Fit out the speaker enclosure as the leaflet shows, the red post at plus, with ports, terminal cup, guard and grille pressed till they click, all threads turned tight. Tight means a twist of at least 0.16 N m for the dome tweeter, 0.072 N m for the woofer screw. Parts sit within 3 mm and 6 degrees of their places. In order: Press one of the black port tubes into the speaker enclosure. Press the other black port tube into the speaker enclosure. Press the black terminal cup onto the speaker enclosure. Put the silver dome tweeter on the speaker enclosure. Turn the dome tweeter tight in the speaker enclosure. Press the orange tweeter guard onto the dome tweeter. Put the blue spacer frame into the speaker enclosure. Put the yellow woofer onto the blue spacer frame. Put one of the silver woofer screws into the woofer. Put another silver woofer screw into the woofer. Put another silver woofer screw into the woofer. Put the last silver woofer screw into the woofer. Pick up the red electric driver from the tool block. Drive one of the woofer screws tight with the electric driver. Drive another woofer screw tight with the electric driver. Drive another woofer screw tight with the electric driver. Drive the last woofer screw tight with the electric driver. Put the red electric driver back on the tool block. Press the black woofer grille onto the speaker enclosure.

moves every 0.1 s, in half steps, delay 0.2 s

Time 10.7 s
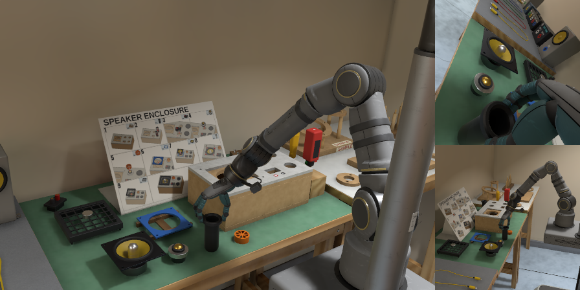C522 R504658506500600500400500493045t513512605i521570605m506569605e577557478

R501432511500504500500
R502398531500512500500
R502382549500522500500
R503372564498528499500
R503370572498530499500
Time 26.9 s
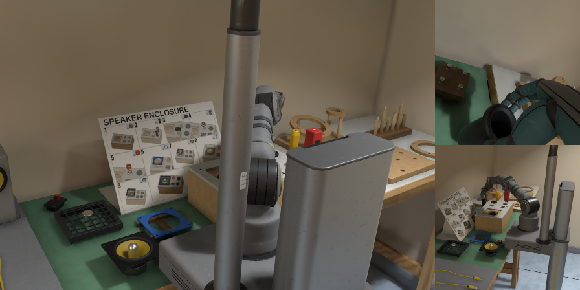C522 R552648635500600500516500599046t513511605i521568605m506569605e533586532

R492372458498474499500
R492382445498466499500
R495408424500454500500
R498438405499440502500
R503464394499432502500
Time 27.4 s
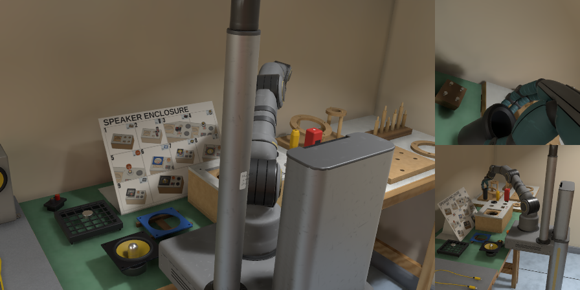C522 R551621625501600500494500600046t513511605i521568605m506569605e536571523

R508478390499428502500
R517486393500426500500
R524492394500426500500
R536498396500426500500
R544506398499426502500
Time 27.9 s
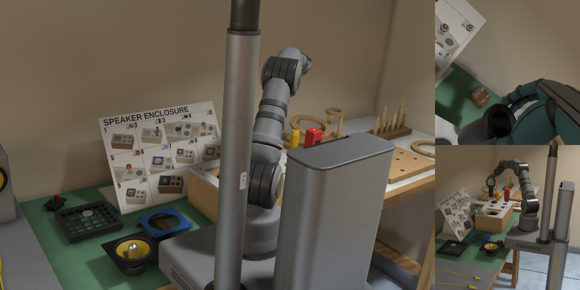C522 R552615605501600500452500588046t513511605i521568605m506569605e543560509

R553514400499426502500
R558520407499430502500
R548534427499446502500
R535546451499464502500
R518540476
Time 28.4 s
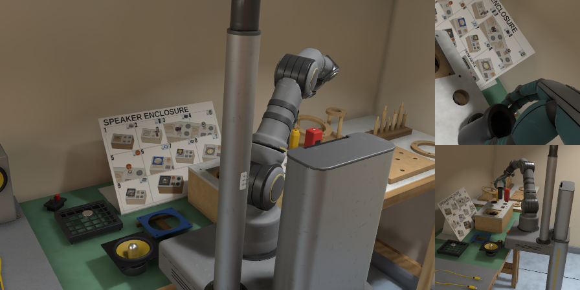C522 R562617585501600501415500553046t513511605i521568605m506569605e550560504

R508524491499492502500
hold
hold
hold
hold
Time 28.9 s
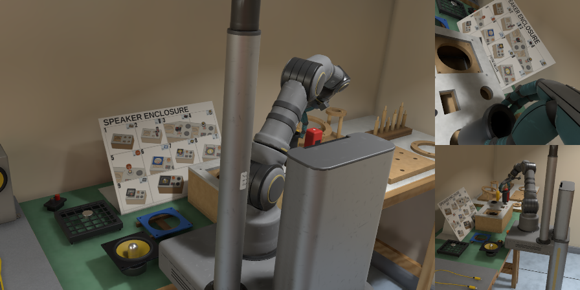C522 R565623580500600500410500543046t513511605i521568605m506569605e552561505

R501508496503500500500
R504518493504500498500
R504530493
R502542494503500500500
R500562497
R498578499
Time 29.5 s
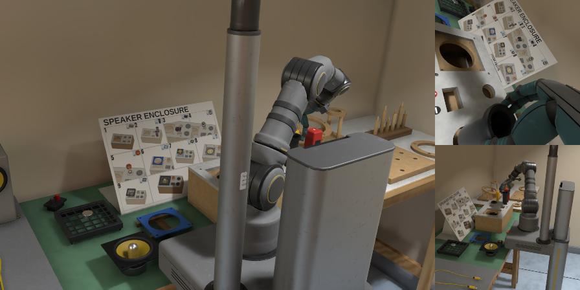C522 R566626579500600502410499543046t513511605i521568605m506569605e553561505

R499586502
R499584502
R499572502
R499556502
R499534502
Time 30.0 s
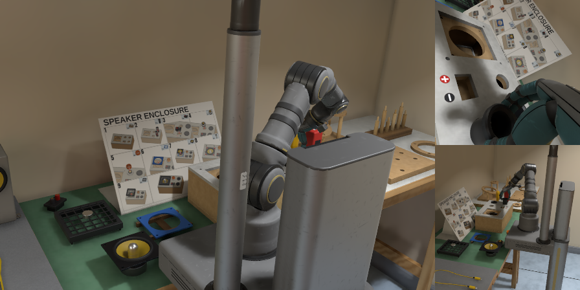C522 R566643579500600502410499543046t513511605i521568605m506569605e556565508

Rt503528493i497486498m499485496
hold
R498502499
hold
hold
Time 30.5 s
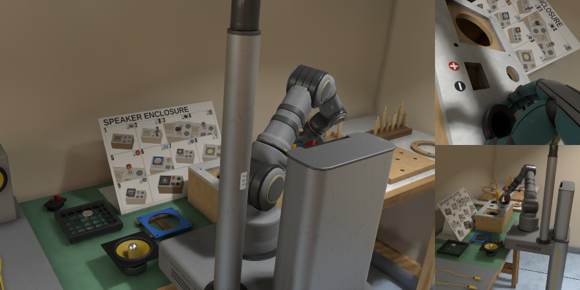C522 R566648579500600502410499543046t513510604i519569605m505569605e557566509

Rt501515498i500493499m500492498
Rt500499500i501500500m500499500
Ri500501500m500501500
Rt500498500i499501500m500501500
Rt500498500i499502500m500502500
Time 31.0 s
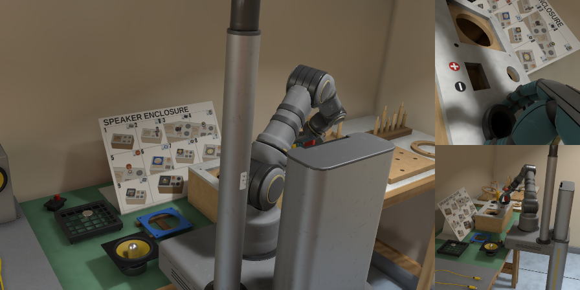C522 R566648579500600502410499543049t513509604i520570605m505570605e557566509

Rt500497500i500502500m500502500
Rt500493500i500506500m500506500
Ri500504500m501503500
Rt500494500i500501500m501501500
hold
